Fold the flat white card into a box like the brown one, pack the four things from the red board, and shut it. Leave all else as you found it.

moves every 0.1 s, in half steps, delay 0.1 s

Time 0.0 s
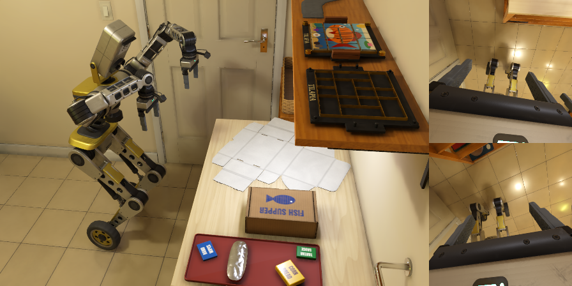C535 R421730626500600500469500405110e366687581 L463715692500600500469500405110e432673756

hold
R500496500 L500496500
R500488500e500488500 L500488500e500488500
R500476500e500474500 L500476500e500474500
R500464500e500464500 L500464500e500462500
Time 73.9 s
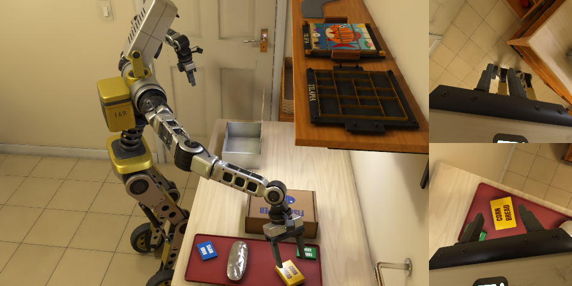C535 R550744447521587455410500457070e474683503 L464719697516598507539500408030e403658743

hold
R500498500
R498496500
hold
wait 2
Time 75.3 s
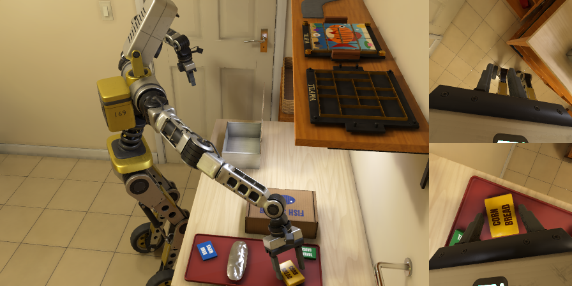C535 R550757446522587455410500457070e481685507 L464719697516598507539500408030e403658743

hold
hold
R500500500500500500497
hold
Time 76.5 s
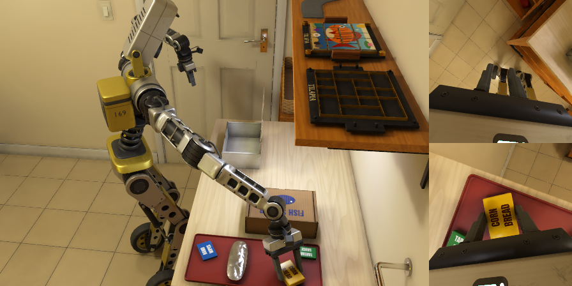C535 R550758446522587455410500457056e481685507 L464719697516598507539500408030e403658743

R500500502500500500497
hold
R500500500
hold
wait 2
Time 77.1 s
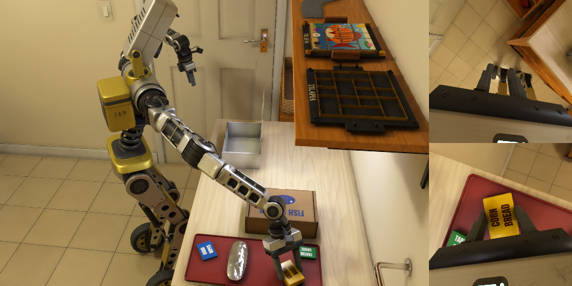C535 R550758446522587455410500456055e481685507 L464719697516598507539500408030e403658743

R497464505
R491428511
R475406511502500500500
R464406515
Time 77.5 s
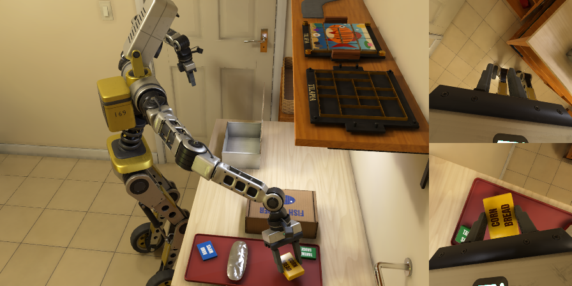C535 R549748448522587455410500456055e476684504 L464719697516598507539500408030e403658743

R458432548500506500500e425508472 Le500500500
R458464591498512500500e433506479
R460486619498516502500e450504487
R463498630500518500500e473506494
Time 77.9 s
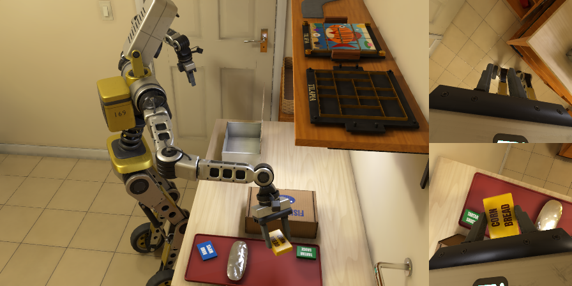C535 R541736458520587454408500460055e460685498 L464719697516598507539500408030e403658743

R464504632500518502500
R464504634502516502500
R462504634502516502500
R462504636500516502500
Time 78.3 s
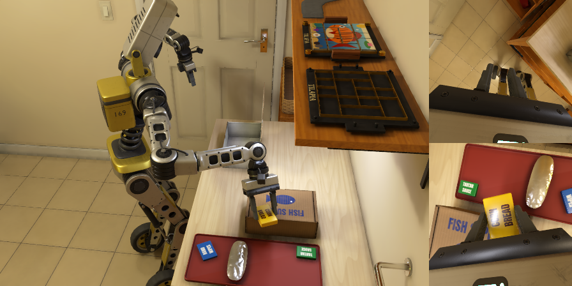C535 R533735489514586452404501473055e456686497 L464719697516598507539500408030e403658743

R462504636500516502500e544494512
R462504636502516502500e557496518
R462502636502516502500
R462502636503516504500
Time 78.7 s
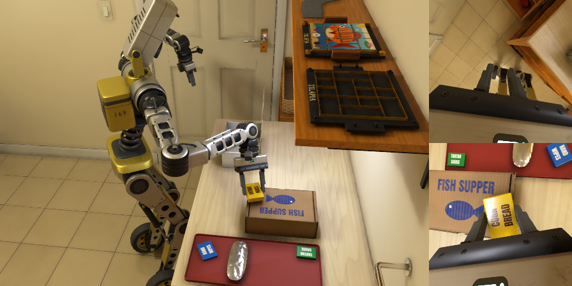C535 R526735518509586450401501485055e464684499 L464719697516598507539500408030e403658743

R464504636501516504500
R468504638501516504500e604476564
R477504638500516502500e608470578
R485502639500514502500e608472598
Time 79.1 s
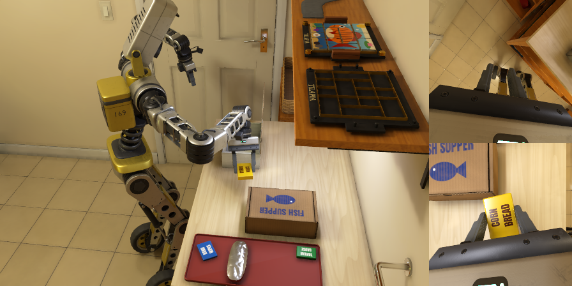C535 R519735547503586450400501496055e483680508 L464719697516598507539500408030e403658743

R493502640503512504500e598462612
R497502640503512504500e586450629
R498502635500512502500e571460634
R499510627500512502500e552468628
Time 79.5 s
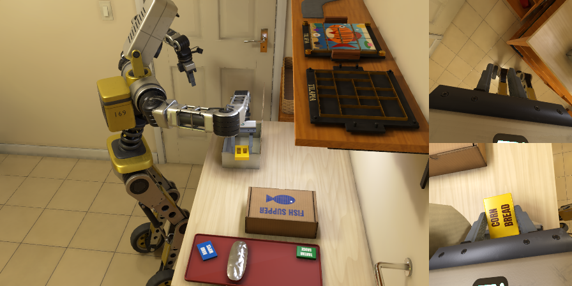C535 R519735576498586450400500505055e504672531 L464719697516598507539500408030e403658743

R500532603502510502500e535486610
R502556574502506500500e524510584
R502582544
R503596522
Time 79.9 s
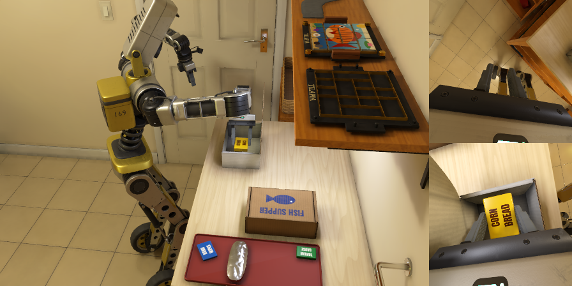C535 R519743596495587450401500511055e513669555 L464719697516598507539500408030e403658743

R501582508
R501556504
R500528500e502526500
R500508500500500500500
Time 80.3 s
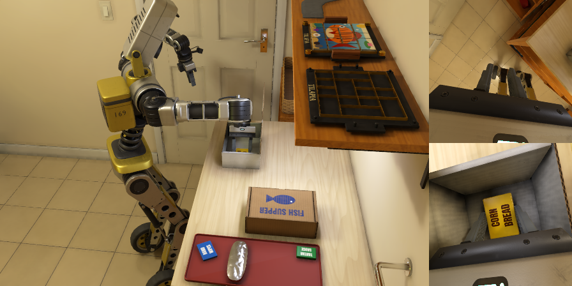C535 R520758598494587450401500511055e515678561 L464719697516598507539500408030e403658743

hold
R500500500
R500500500500500500510
hold
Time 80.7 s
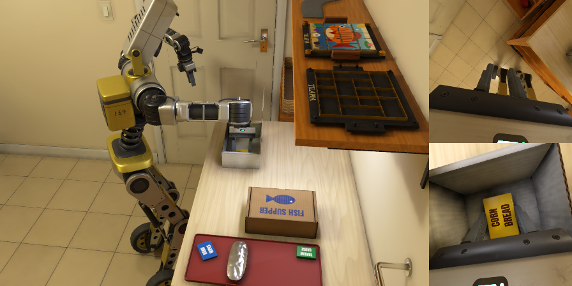C535 R520759598494587450401500511058e515680561 L464719697516598507539500408030e403658743

hold
hold
R500492500
R500458498
R497420492
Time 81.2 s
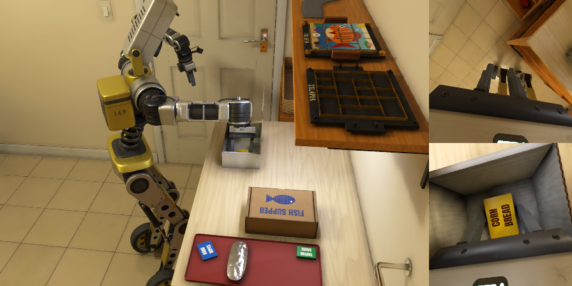C535 R520758598494587450401500511065e515679560 L464719697516598507539500408030e403658743

R491400481502498500500
R487404463
R480438430504494501500
R474476399506490503500
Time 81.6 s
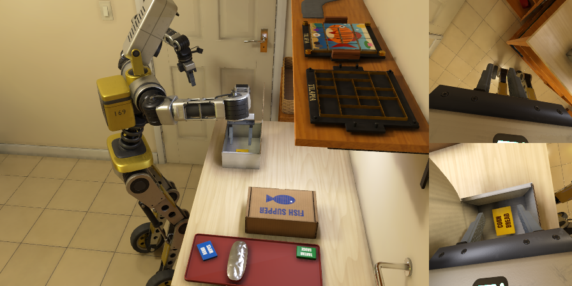C535 R518739594495587451401501510065e513670552 L464719697516598507539500408030e403658743

R470500381508486503500
R469508375510486503500
R467510375510486501500
R466510373508486501500
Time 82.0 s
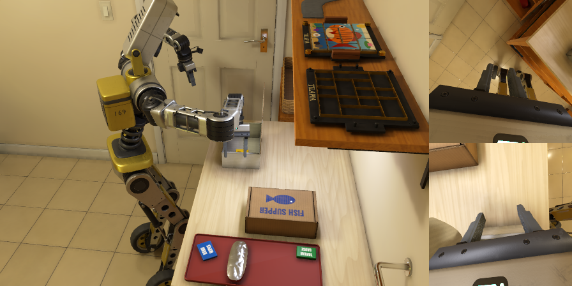C535 R511737566499591458400499500065e499672524 L464719697516598507539500408030e403658743

R466510373508486503500
R466512373508486503500
R466512373510486501500
R466510373508486501500e325528461
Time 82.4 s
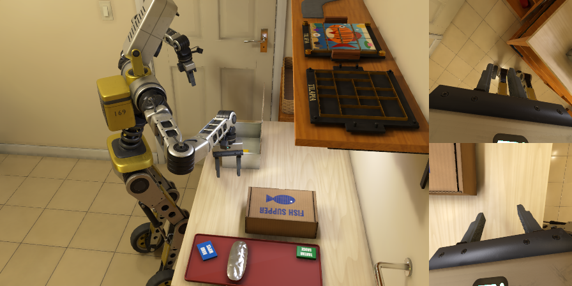C535 R504739540502594465401498489065e468684500 L464719697516598507539500408030e403658743

R466510371508486503500e336504484
R468508369506486503500
R466508371508486501500
R466508371508486501500e396502520
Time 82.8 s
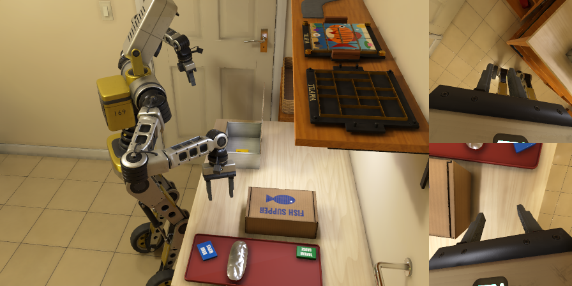C535 R497741512504596473402498478065e432688496 L464719697516598507539500408030e403658743

R466510373510486501500e422508523
R466510373510486501500e446506520
R466510373508486501500e465502513
R468508383508486501500e483500506
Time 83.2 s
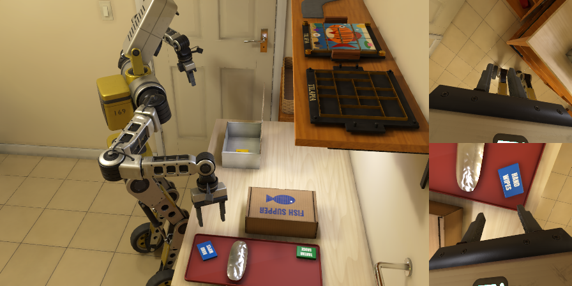C535 R489743485506598481405500469065e414689500 L464719697516598507539500408030e403657743

R482504428504490501500e498500500
R494502475
hold
hold
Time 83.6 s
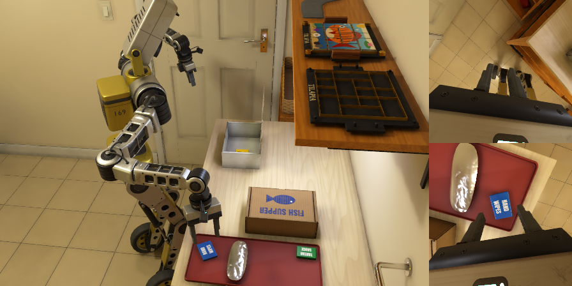C535 R485744472506598484407500464065e413689501 L464719697516598507539500408030e403658743

R500500502500500500500
hold
R502512500
R502536500
R502552500
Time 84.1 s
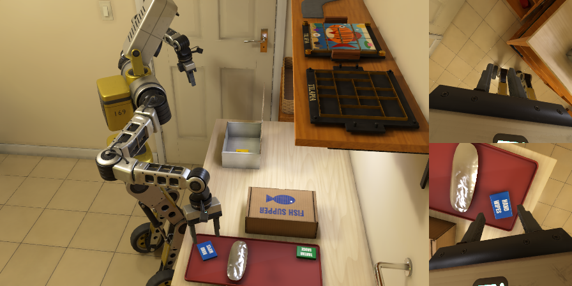C535 R485745472506598484407500463065e413689501 L464719697516598507539500408030e403658743

R502552498e504520501
R502546498
R500538500
R500526500
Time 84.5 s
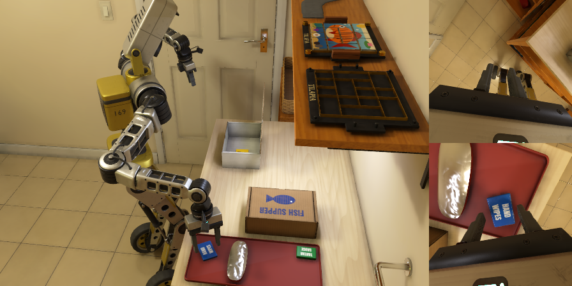C535 R486756472506598484407500464065e414692501 L464719697516598507539500408030e403657743

hold
R500502500
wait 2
R500500500500500500497
hold
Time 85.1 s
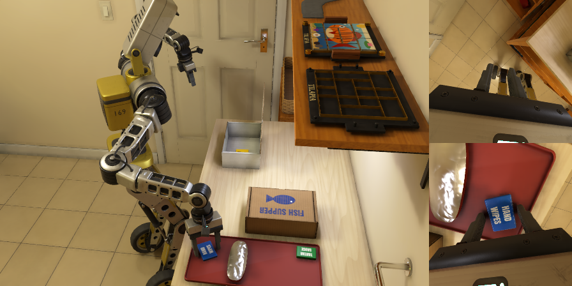C535 R486759472507598484407500463065e414693501 L464719697516598507539500408030e403657743

R500500500500500500497
R500500500500500500497
R500500500500500500497
R500500500500500500497
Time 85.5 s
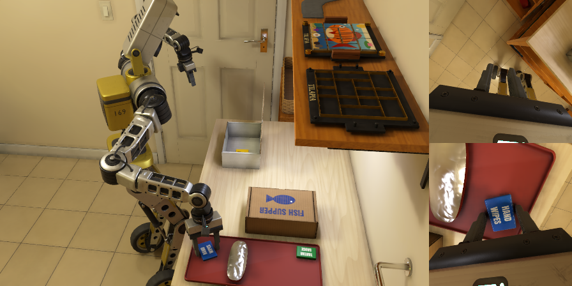C535 R486759472507598484407500463059e414693501 L464719697516598507539500408030e403657743

R500500500500500500497
R500500500500500500497
R500500500500500500497
R500500500500500500497
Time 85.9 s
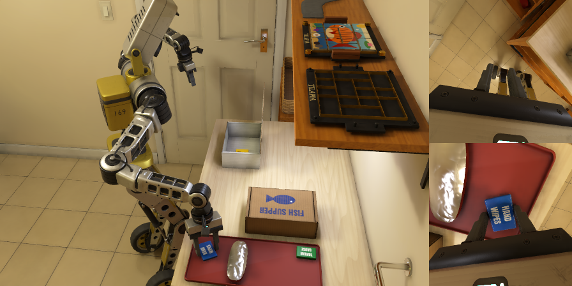C535 R486759472507598484407500463053e414693501 L464719697516598507539500408030e403657743

R500500500500500500497
R500500500500500500497
hold
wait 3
R499466504
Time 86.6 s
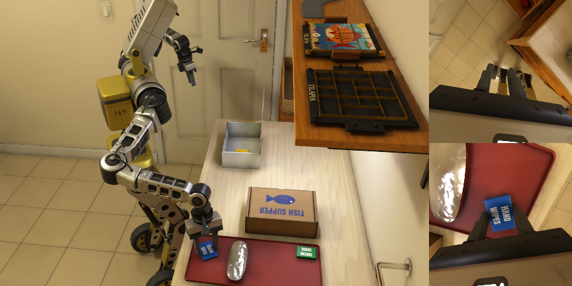C535 R486759472507598484407500463049e414693501 L464719697516598507539500408030e403657743

R499434510500502500500e494480499
R507434539500504500500e492488501
R516452571500506500500e498494500
R522470600500508500500e510496497
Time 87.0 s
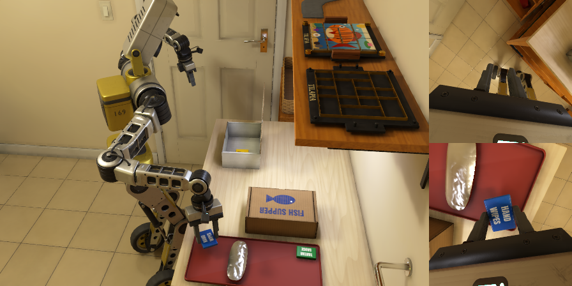C535 R487748478507598484406500465049e413690501 L464719697516598507539500408030e403658743

R526480618500508502500e525498491
R529484625502510502500e538498485
R530484627502510500500e554498482
R528484629500510500500e570498480
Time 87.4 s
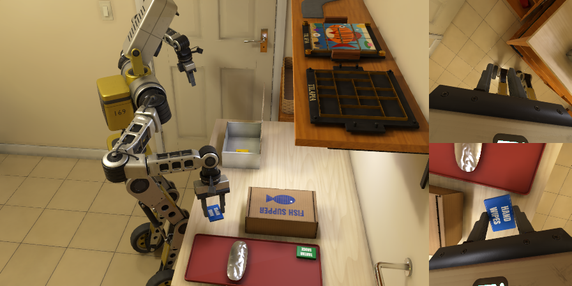C535 R492743502505599483404500472049e417689499 L464720697516598507539500408030e403657743

R528484627500510500500e588498482
R530486627502510500500e609494487
R530484627502510500500e624488493
R530484627502510500500
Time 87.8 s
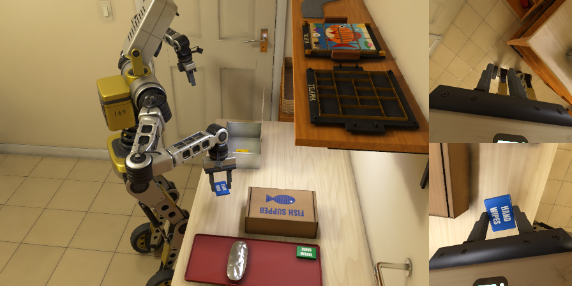C535 R499740530504598483402500479049e436689496 L464719697516598507539500408030e403658743

R528484627502510500500
R530486627502512502500
R530488627500512502500
R532492627500514500500
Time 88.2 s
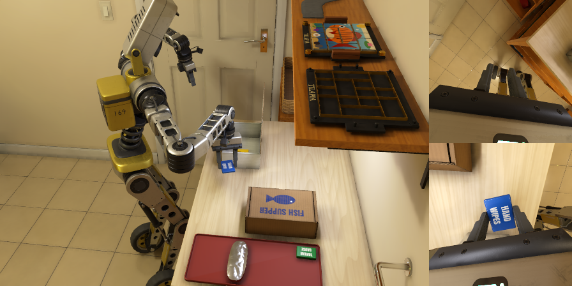C535 R505736557502598483401500486049e468682500 L464719697516598507539500408030e403658743

R534494629502514500500
R534496629502514500500e611466606
R534498627502516500500
R536496626502516498500
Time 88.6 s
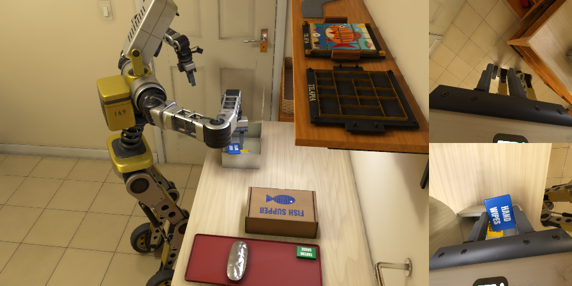C535 R512735584500598482400499496049e497675521 L464719697516598507539500408030e403658743

R536498626502514500500
R535504620502514500500
R531516611502514500500
R526538585502510498500
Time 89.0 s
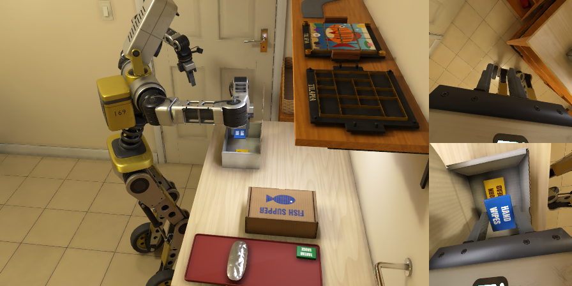C535 R519736611498598482400499508049e511672546 L464719697516598507539500408030e403658743

R518560558502506498500
R512582531
R510592515e506538525
R507578505
